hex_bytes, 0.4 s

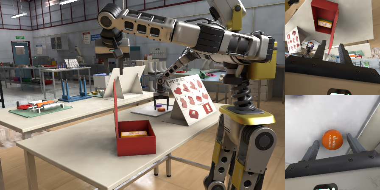R 127 408 1682, 0 100 0, 99 0 -16, 79. L -103 61 842, -5 82 57, -100 0 -8, 37. Base. Camera 432, -1 18 98, 100 3 0

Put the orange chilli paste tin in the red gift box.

8007FD84D7F97FE80248F800800800800800800A9D800800800
